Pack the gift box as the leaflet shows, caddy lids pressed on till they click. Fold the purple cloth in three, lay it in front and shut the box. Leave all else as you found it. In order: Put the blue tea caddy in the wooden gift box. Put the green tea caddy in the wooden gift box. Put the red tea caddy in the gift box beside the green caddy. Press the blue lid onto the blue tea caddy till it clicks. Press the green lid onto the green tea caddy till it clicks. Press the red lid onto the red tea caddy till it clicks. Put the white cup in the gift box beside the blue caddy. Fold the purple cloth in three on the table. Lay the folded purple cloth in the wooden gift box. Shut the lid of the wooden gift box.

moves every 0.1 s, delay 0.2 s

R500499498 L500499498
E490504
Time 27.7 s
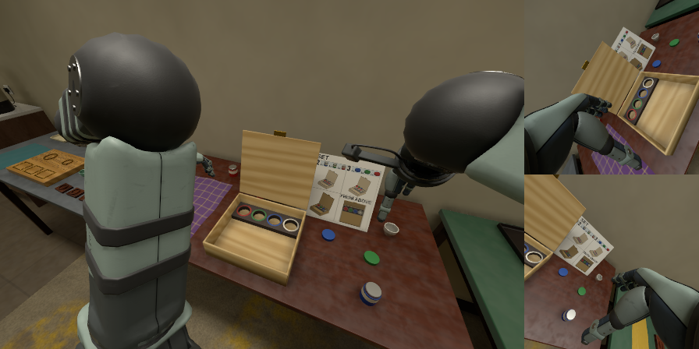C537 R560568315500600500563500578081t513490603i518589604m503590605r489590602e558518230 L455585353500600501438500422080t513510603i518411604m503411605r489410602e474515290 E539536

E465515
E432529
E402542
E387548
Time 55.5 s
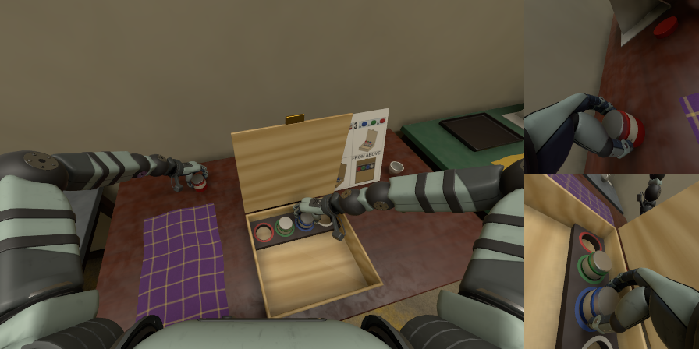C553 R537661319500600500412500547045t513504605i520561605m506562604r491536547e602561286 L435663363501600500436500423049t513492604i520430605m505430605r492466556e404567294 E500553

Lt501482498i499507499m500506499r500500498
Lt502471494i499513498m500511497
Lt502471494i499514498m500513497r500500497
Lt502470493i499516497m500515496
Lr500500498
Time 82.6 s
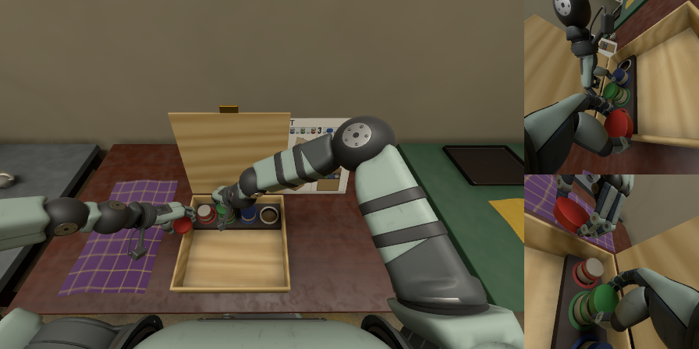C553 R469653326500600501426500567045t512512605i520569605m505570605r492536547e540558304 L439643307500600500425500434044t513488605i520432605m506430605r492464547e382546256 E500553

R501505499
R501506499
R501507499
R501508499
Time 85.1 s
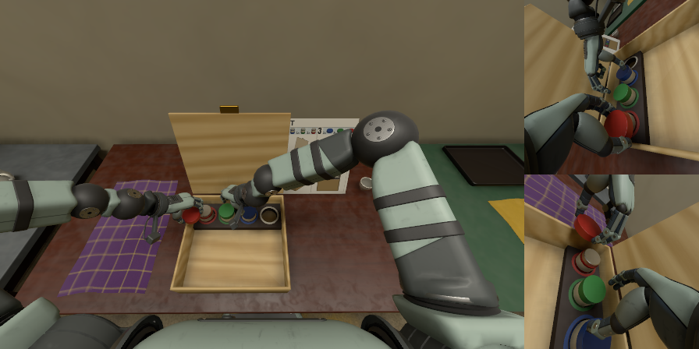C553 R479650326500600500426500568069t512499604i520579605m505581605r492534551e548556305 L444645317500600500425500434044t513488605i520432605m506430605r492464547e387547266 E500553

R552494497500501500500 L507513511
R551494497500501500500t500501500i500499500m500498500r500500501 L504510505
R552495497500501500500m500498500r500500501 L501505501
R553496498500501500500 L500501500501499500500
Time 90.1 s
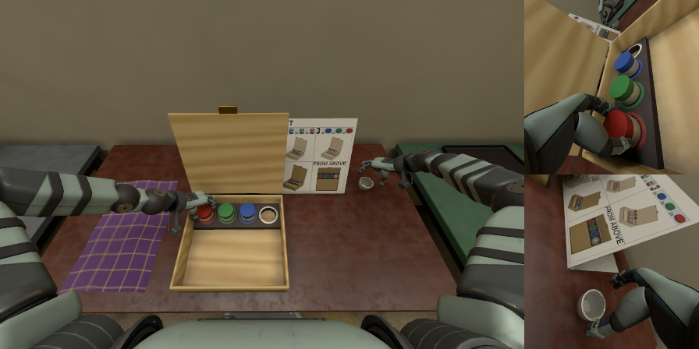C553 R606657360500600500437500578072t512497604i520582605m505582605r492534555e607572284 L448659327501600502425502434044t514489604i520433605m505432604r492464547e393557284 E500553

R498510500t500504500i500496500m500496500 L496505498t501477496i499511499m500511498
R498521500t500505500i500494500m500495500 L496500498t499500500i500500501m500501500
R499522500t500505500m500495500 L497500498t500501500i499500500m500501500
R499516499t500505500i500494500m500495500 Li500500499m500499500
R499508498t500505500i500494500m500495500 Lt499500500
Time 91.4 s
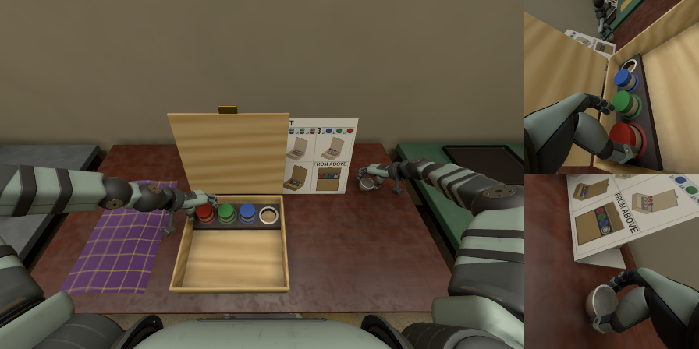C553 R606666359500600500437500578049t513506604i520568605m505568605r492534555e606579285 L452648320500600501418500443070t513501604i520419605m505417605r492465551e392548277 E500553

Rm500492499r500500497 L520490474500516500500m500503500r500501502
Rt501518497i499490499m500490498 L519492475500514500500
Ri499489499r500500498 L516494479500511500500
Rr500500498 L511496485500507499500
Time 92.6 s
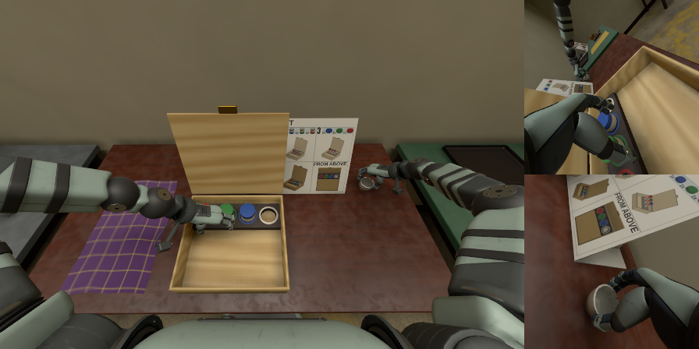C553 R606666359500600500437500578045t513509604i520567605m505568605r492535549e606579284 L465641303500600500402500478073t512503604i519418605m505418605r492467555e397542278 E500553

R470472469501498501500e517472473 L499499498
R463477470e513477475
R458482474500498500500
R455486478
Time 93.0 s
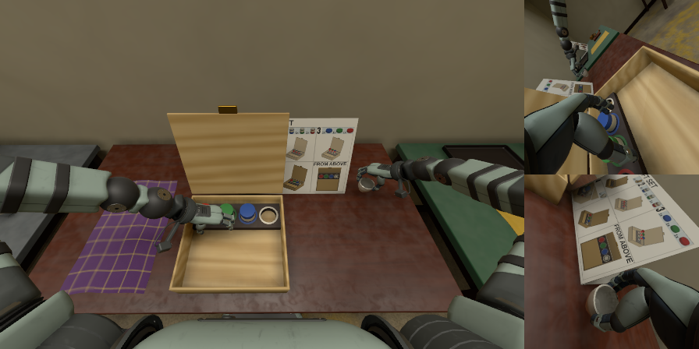C553 R598654350499600501436498577045t513509604i520567605m505568605r492535547e613565274 L465641303500600500402500478073t512503604i519418605m505418605r492467555e397542278 E500553

R452488482500498500500
R450489484500498500500
R450490486499498500500
R450491486499498500500
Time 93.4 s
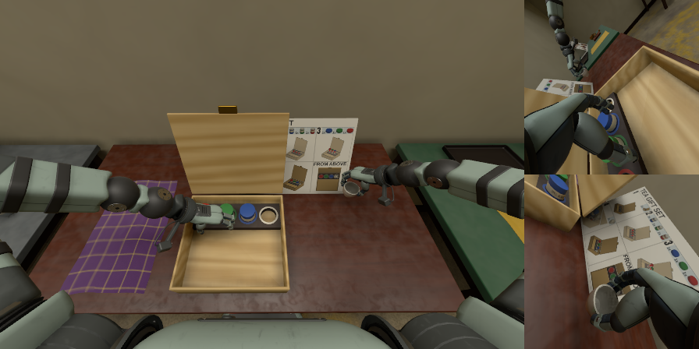C553 R576647340499600502434498575045t513509604i520567605m505568605r492535547e615558269 L465641303500600500402500478073t512503604i519418605m505418605r492467555e397542278 E500553

R450491485500498501500e488492514
R450491485500498501500e486493516
R451492485500498500500e482492519
R450492486500498500500e476489522
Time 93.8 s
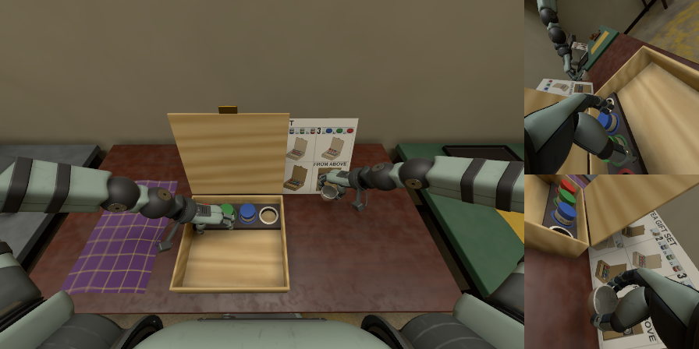C553 R554643334499600501432499573045t513509604i520567605m505568605r492535547e610553273 L465642303500600500402500478073t512503604i519418605m505418605r492467555e398542278 E500553

R450493487500498501500e470489525
R449494489500498501500e467490526
R449495491500498501500e463492526
R449498493500498500500e459495526
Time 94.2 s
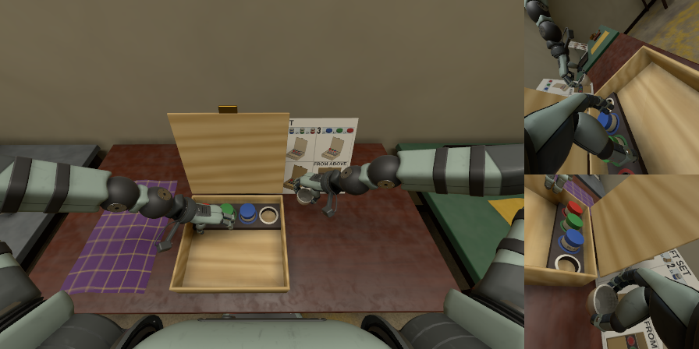C553 R532640329499600501430499571045t513509604i520567605m505568605r492535547e600549283 L465641303500600500402500478073t512503604i519418605m505418605r492467555e397542278 E500553

R452501494500498500500
R460509494499498500500
R472517495499498500500
R486525497500498500500
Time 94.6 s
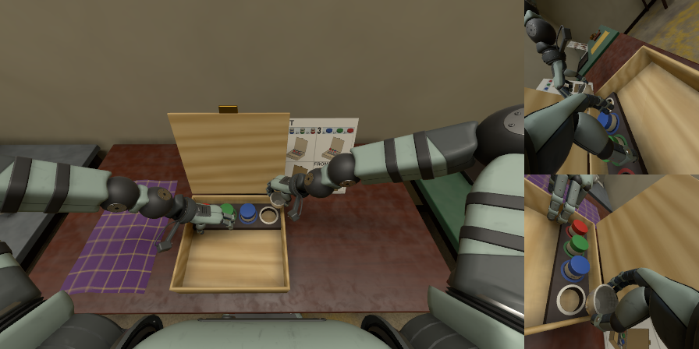C553 R511640327499600501428499569045t513509604i520567605m505568605r492535547e583546294 L465641303500600500402500478073t512503604i519418605m505418605r492467555e398542278 E500553

R497529498
R502525499500499500500
R503516499
R502507499
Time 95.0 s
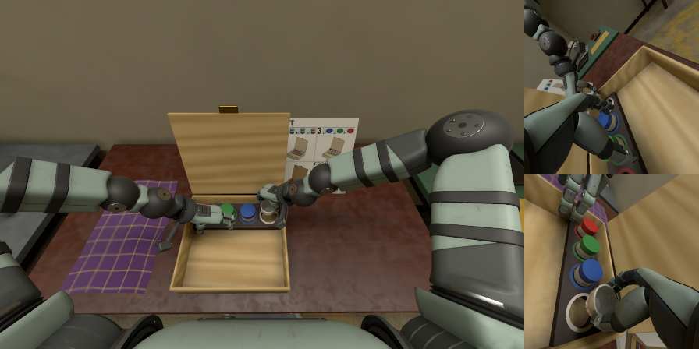C553 R505652325500600500426500567045t513509604i520567605m505568605r492535547e575553300 L465641303500600500402500478073t512503604i519418605m505418605r492467555e398542278 E500553

hold
R500499499
hold
hold
hold
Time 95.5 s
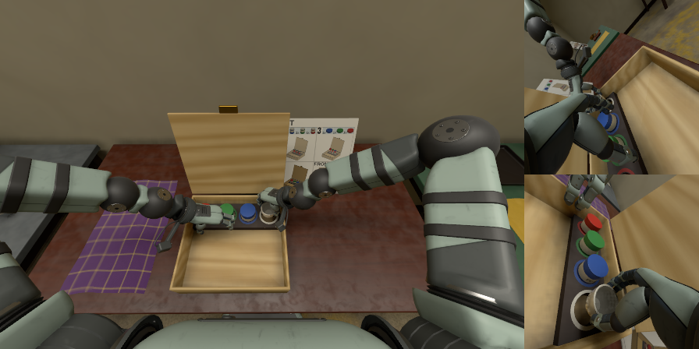C553 R506655326500600500426500567045t513509604i520567605m505568605r492535547e574556301 L465641303500600500402501478073t512503604i519418605m505418605r492467555e398542278 E500553

R501499499
hold
R501500499
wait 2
Rt500518498r500501500
R501501500
R503505500
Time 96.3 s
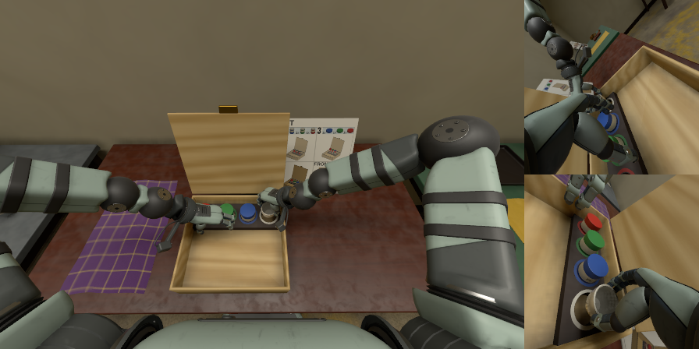C553 R506655326500600500426500567045t513509604i520567605m505568605r492536547e574556301 L465641303500600500402500478073t512503604i519418605m505418605r492467555e398542278 E500553

R503508500
R502509499
R501509499
R500510499
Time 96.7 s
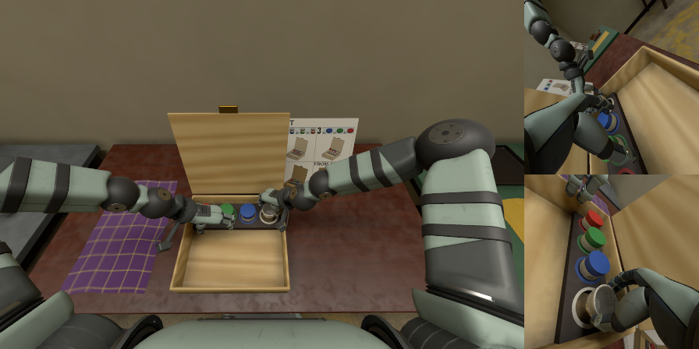C553 R506658326500600500426500567046t512509604i520567605m505568605r492536547e574558302 L465641303500600500402500478073t512503604i519418605m505418605r492467555e398542278 E500553

R500511499
R501511499e498513503
R501508499e500510502
R500503499e500505501
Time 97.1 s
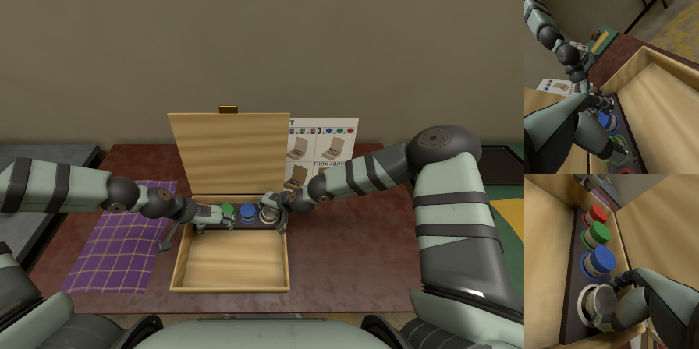C553 R507662326500600500426500567046t512509604i520567605m505568605r492536547e574562303 L465641303500600500402500478073t512503604i519418605m505418605r492467555e398542278 E500553

Re498503501
hold
hold
Rt501510499i500496499m500496499
R501499499t501500500i500501500m500500501
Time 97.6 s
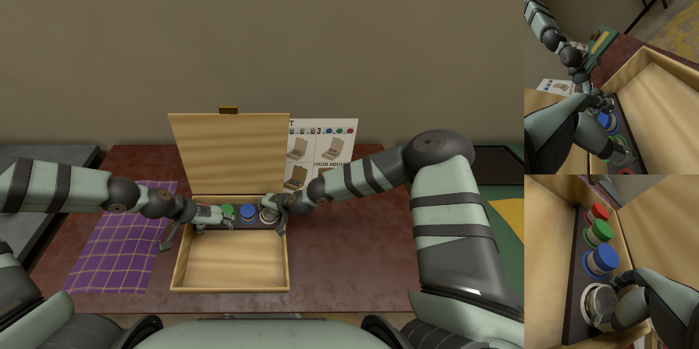C553 R506664326500600500426500567046t512509604i520567605m505567605r492536547e574564303 L465642303500600500402501478073t512503604i519418605m505418605r492467555e398542278 E500553

Rt500499500m500501500
hold
R500499499t500499500i500501500m500501499
R500496499m500501500
R499482498501499499500t500496500i500505500m500505500
R498467495500497500500t500493500i500509500m500508500r500499504
R503461489500494500500t500491500i500511500m500510500r500498505
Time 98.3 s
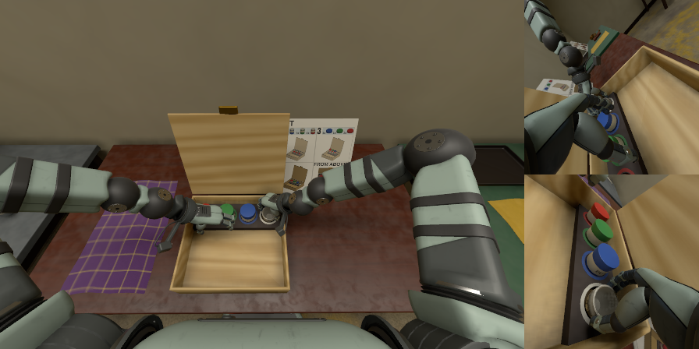C553 R506664326500600500426500567050t512506604i520569605m505570605r492536547e574564303 L465642303500600500402500478073t512503604i519418605m505418605r492467555e398542278 E500553

R511463484500490500500m500508500r500498506e522474483
R523472479500486500500t501497500r500499504e533482479
R534481474500484500500r500499503e541488474
R539488473500483500500e543494471
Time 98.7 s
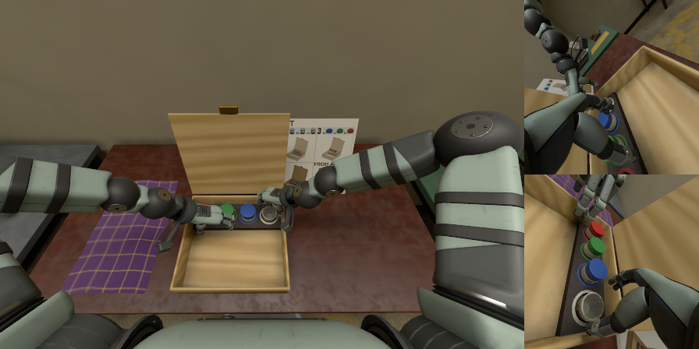C553 R508649322500600500420500560070t512498604i520580605m505580605r492534552e579551298 L466642303501600500402501478073t512503604i519418605m505418605r492467555e398542278 E500553

R540493472500482499500r500500501e542498469
R536496475500484499500
R529497479500487500500
R521498485500491500500
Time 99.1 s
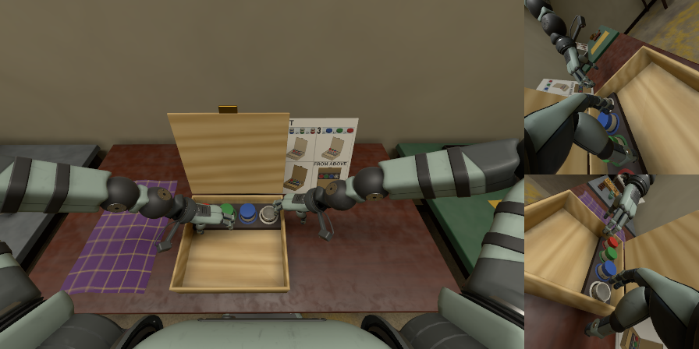C553 R523642311500600501407500537072t513497604i520581605m505582605r492534555e597548285 L465641303500600500402500478073t512503604i519418605m505418605r492467555e397542278 E500553

R514499490499494500500
R507499494499497499500
R502500498500499499500
hold
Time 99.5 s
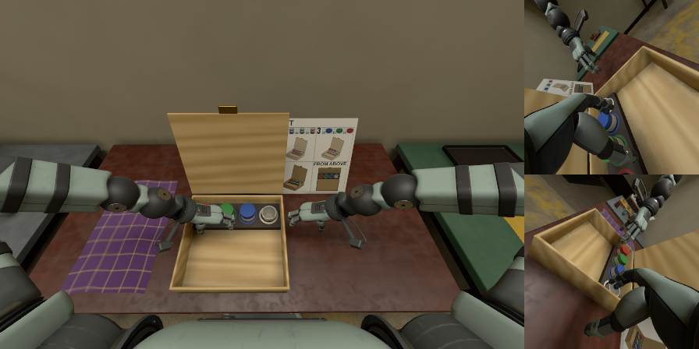C553 R533642304499600500403499523072t513497604i520581605m505582605r492534555e606549276 L465641303500600500402500478073t512503604i519418605m505418605r492467555e397542278 E500553

hold
R500499499
B499504500
B498511500
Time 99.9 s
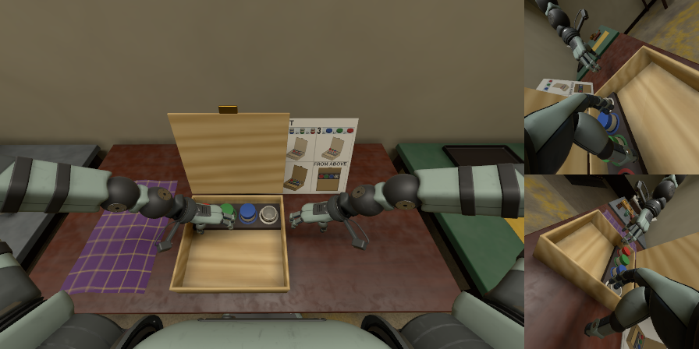C553 R534642303500600500402500522072t513497604i520581605m505582605r492534555e607548276 L465641303500600500402500478073t512503604i519418605m505418605r492467555e398542278 E500553

B497519500
B496527501
B495535501
B493541501
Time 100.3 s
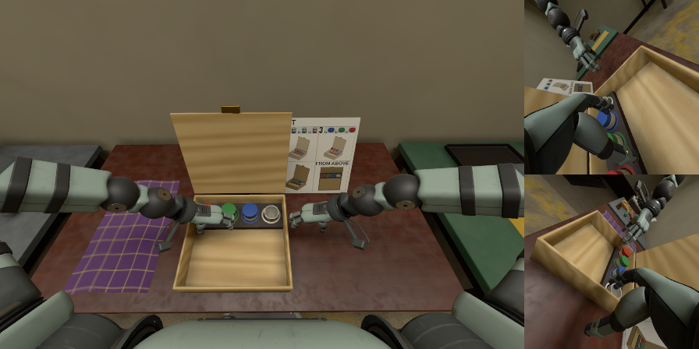C553 R533642303500600500402500522072t513497604i520581605m505582605r492534555e605548276 L465641303500600500402500478073t512503604i519418605m505418605r492467555e396542278 E500553

B492547500
B492552500
B491556501
B490560501
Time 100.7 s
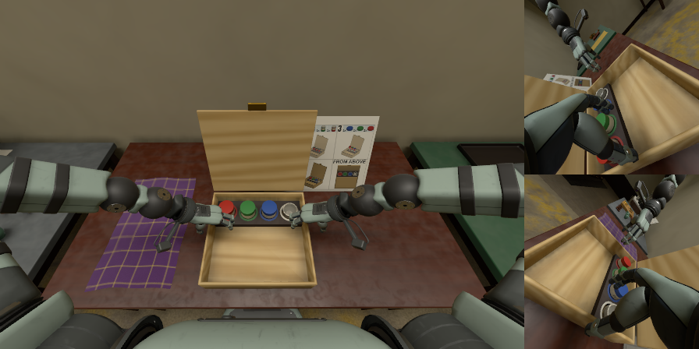C553 R533642303500600500402500522072t513497604i520581605m505582605r492534555e603548275 L465641303500600500402500478073t512503604i519418605m505418605r492467555e394542277 E500553

B490564501
B490566501
B489566501
B489567501
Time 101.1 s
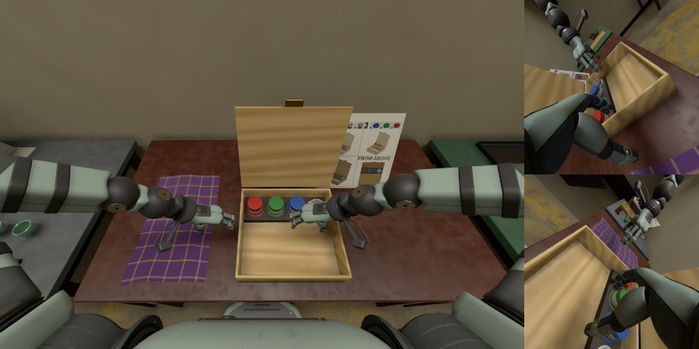C553 R533642303500600500402500522072t513497604i520581605m505582605r492534555e606548276 L465641303500600500402500478073t512503604i519418605m505418605r492467555e397542278 E500553

B489566501
B490564501
B490561501
B491557501
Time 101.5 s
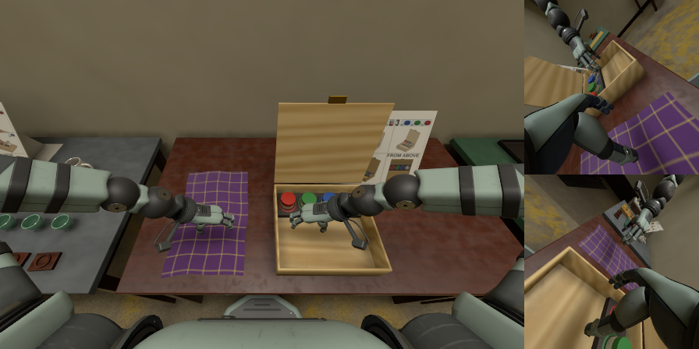C553 R534642303500600500402500522072t513497604i520581605m505582605r492534555e607548276 L465641303500600500402500478073t512503604i519418605m505418605r492467555e398542278 E500553

B491554501
B492548501
B493542501
B495535501
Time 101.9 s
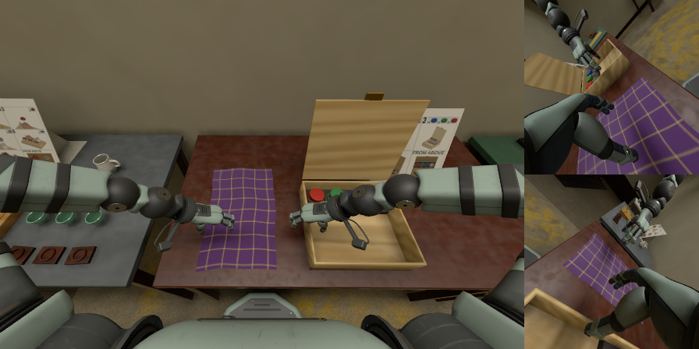C553 R534642304500600500402500522072t513497604i520581605m505582605r492534555e604548275 L466641303501600500402501478073t512503604i519418605m505418605r492467555e395542278 E500553

B496528500
B497521500
B498513500
B499506500
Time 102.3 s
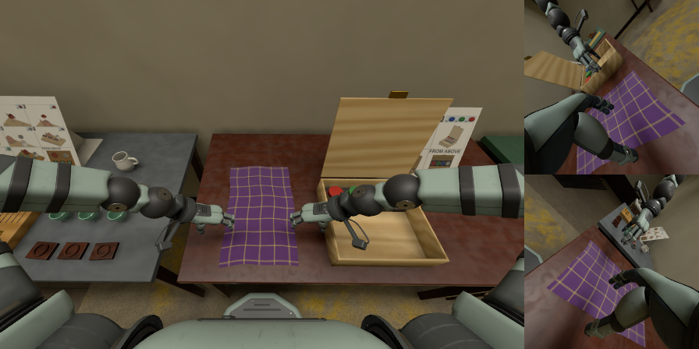C553 R534641304501600500402501522072t513497604i520581605m505582605r492534555e608548276 L466641303501600500402501478073t512503604i519418605m505418605r492467555e399542279 E500553

hold
hold
hold
hold
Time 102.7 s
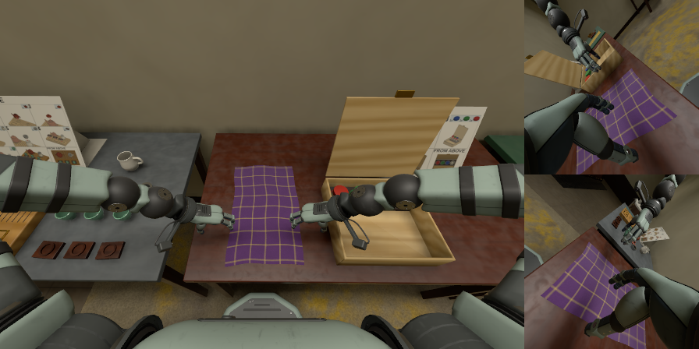C553 R534642304500600500402500522072t513497604i520581605m505582605r492534555e607548276 L466641303500600500402501478073t512503604i519418605m505418605r492467555e398542278 E500553

hold
Lm500501500
Lt501501500i499498500m499512499
Lt500504500i496495500m499530489
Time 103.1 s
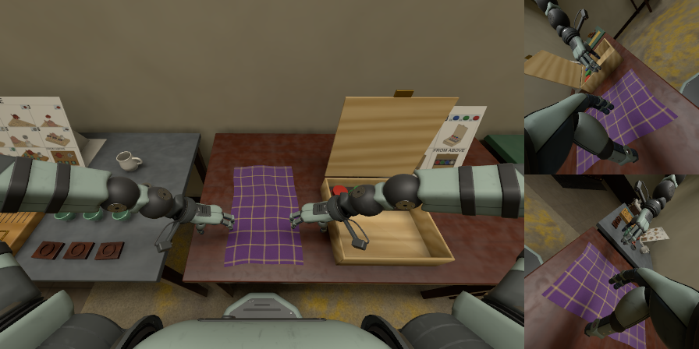C553 R534642303500600500402500522072t513497604i520581605m505582605r492534555e607548276 L465641303500600500402500478073t512503604i519418605m505418605r492467555e398542278 E500553

Lt500506500i494494499m500541469
Lt500506499i495496499m500530463
Lm501514474
hold
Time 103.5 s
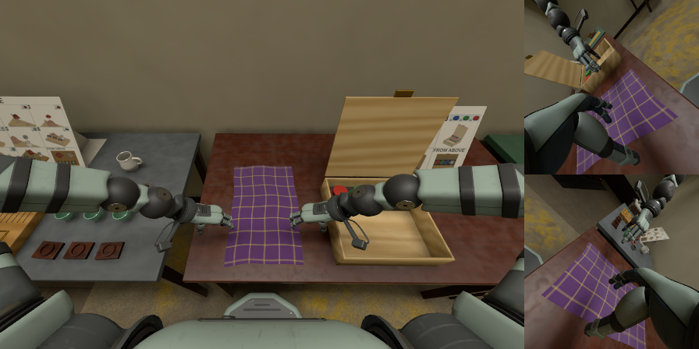C553 R534642303500600500402500522072t513497604i520581605m505582605r492534555e606548276 L465641303500600500402500478064t512508604i516412605m504450592r492467555e397542278 E500553

Lm500501495
Lm500500496
Rm500499500
Rt500499500i498503500m500488499
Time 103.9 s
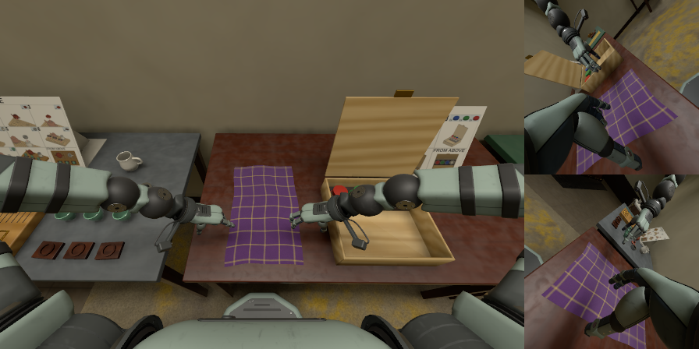C553 R534642303500600500402500522072t513497604i520581605m505582605r492534555e607548276 L465641303500600500402500478061t512511603i513411604m505464565r492467555e398542278 E500553

Rt500496500i496505500m499470489
Rt500494499i494506499m500460469
Rt500494499i495504499m500470463
hold
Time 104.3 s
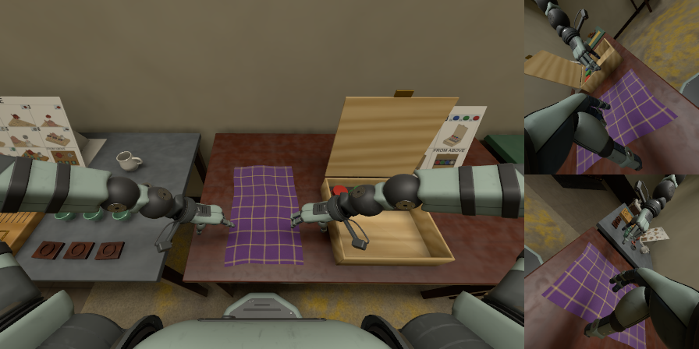C553 R534642303500600500402500522068t513495604i518585605m505567602r492534555e607548276 L465641303500600500402500478061t512511603i513411604m505464562r492467555e397542278 E500553

Rm501497490
Ri499500500m500499495
Rm500500496
R497503495t500507501i500497501m500500497 L503503495t500492502i499503501
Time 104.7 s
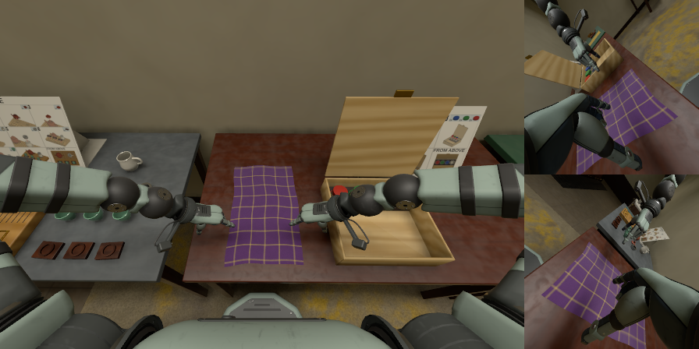C553 R534642303500600500402500522061t513490603i513589604m505537566r492534555e607548276 L465641303500600500402500478061t512511603i513411604m505464562r492467555e398542278 E500553

R492511487t500511501i500494501 L509510487t500488501i499506501
R487520480t500513501i500491501 L515519480t500486501i500509501
R485527476500501500500t500511500i500490500 L518528476500501500500t500488500i500510500
R485532477t500511500i500490500 L518533477t500489500i500510500
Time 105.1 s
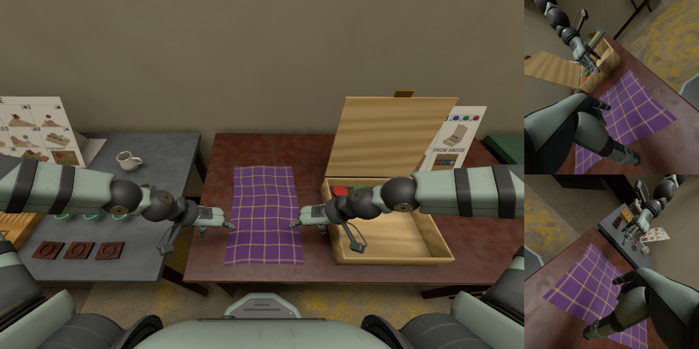C553 R532644301500600500402500522053t513496604i513585605m505537562r492534555e606550278 L467643301500600500402500478052t513504604i512415605m505464562r492467555e398543280 E500553

R488535481t500511500i500490500 L513534482500500500500t500489500i500510500
R492533487t500506500i500490500 L508532488t500495500i500510500
R496528492t500504500i500495500 L505529492t500497500
R498523495i500495500 L503524494i500505500
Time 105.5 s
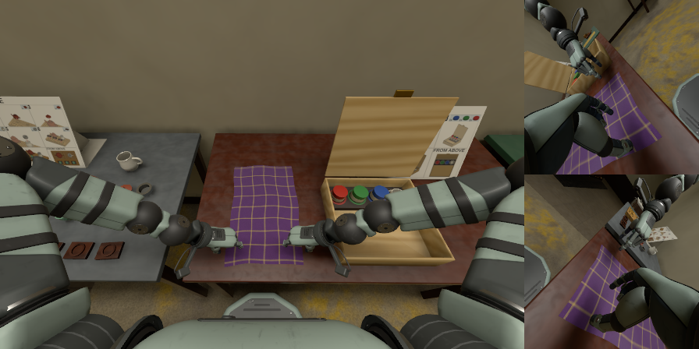C553 R526655293501600500403501523035t513508604i513574605m505537562r492534555e601560287 L474655293500600500402500479034t513491605i512426605m505464562r492467555e404556291 E500553

R499516498t500502500i500495500 L501516497t500498500i500504500
R500509499t500503500 L500509499t501500500i500501500
Rt500504500i500496500 Lt500496499i500505499
R500500499t499500500i500499500 Lt500499500i500501500
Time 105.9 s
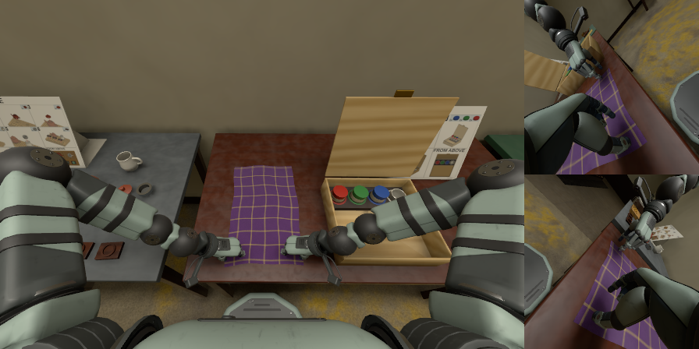C553 R525668290501600500403501523024t513514604i513564605m505537562r492534555e599569291 L476668290500600500402500479024t512486605i513436605m505464562r492467555e406566295 E500553

Rt500501500i500498500 Lt500499500i500501500
Ri499501500 Lt501493499i501507499m500500499r500499499
Lt500499500i500501500m501500500r500499500
Lm500500501r500500501
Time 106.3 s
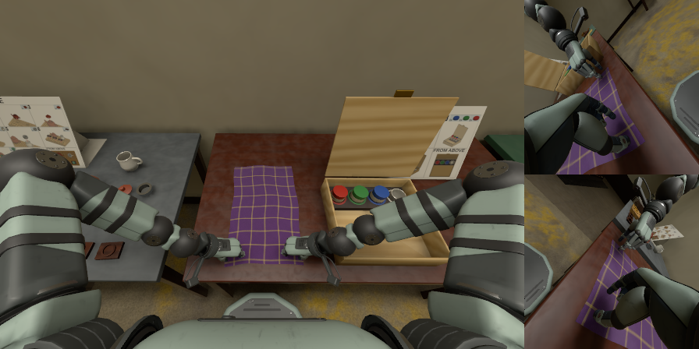C553 R525669290500600500403500523020t512516605i513561605m505537562r492534555e599570291 L476669290500600500402500479021t513484604i513438605m505464562r492467555e406567296 E500553

Li499497501
hold
R500502499 L500502499i500499500
R500506499 L500507499
R500509499 L500509499
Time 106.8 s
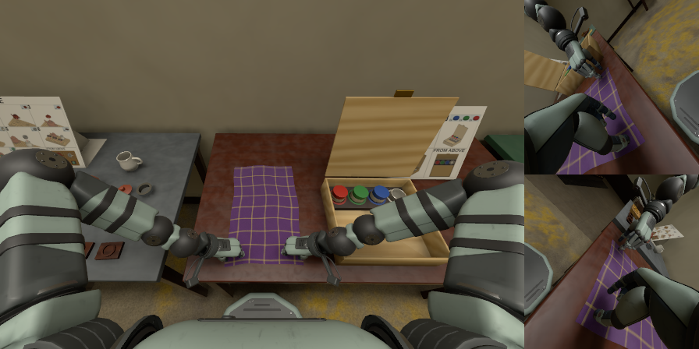C553 R525669290500600500403500523020t513516604i512562605m505537562r492534555e599570291 L476669290500600500402500479020t513483604i513438606m505464563r492466556e406567296 E500553

R500509499 L500508499
R500507499 L500507500
R500505499 L500506499
R500504499 L499505499
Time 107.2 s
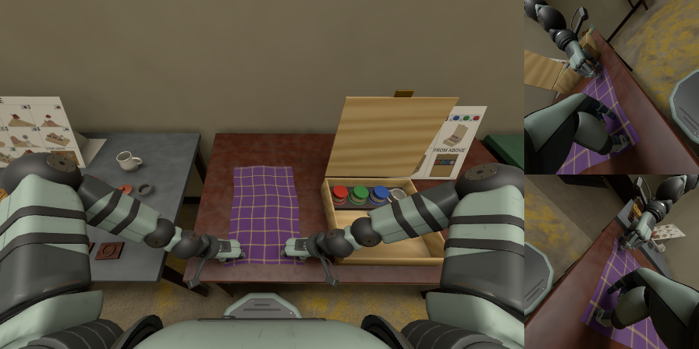C553 R525673290500600500403500523020t513516604i512562605m505537562r492534555e598573292 L476673290500600500402501479020t513483604i513438605m505464563r492466556e407570296 E500553

L499504499
hold
Ri501500500
hold
Lt500496500i500503500m500500499r500500499
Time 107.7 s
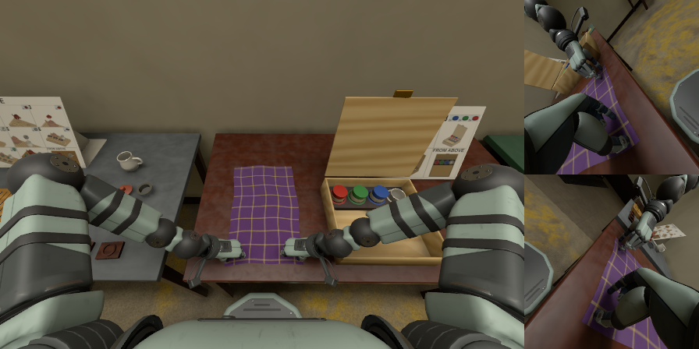C553 R524673291500600500403500523021t512516604i512562605m505537562r492534555e597574293 L476673290500600500402500479021t512484604i513438605m505464563r492466556e407571297 E500553

Rt501502500 Lt501490499i501509499m500500498r500500498
R500504499t501503500i500498500 Lt502484497i502515497m500500497r500500497
R499504499t500505500i499496500 L500503500t502482496i502516496m500500497
R498504499 L501503500t501487497i501514496m500500497r500500498
R498504500i500495500 L501502499t500492498i501512497m500500497r500500498
R498504500t501500500i500495500 L501501499t500495499r500500498
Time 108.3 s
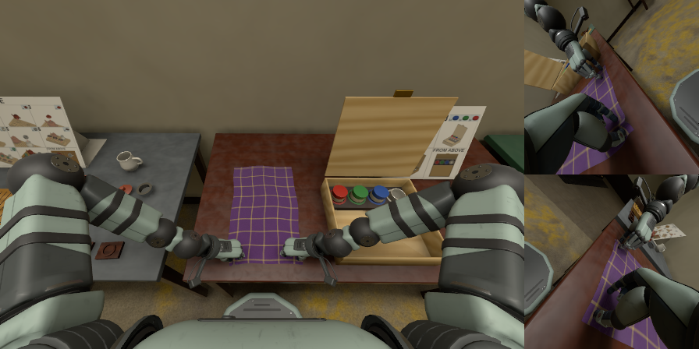C553 R524673290500600500403500523020t512516604i513561605m505537562r492534555e597574293 L476673290501600500402501479003t514471602i514447604m505464560r492466553e407571297 E500553

R498504500i500495500 L502501500t500494499i501507498m500500497r500500498
R499504500i500495500 L502501500t500493498i501507497r500500498
R499504500i501495500 L502501500t500492498i501508497m500500498r500500498
R499504500i501495500 L502501500i501509497m500499498r500499498
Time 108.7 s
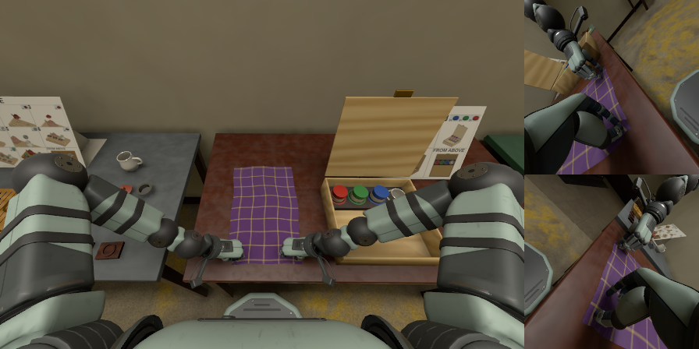C553 R523673291501600500403500523018t512516605i512557605m505537562r492534555e596574294 L477673290501600500402501479000t514466601i514454602m505464557r492466551e408572298 E500553

R499504500i500495500 L503502500
R499504499i500495500 L503502500t501492497i502510496r500499499
R499504499500500500500i500495500 L502502500t501491497m500499499r500499499
R499504499t500501500i501495500 L502502500i502510496
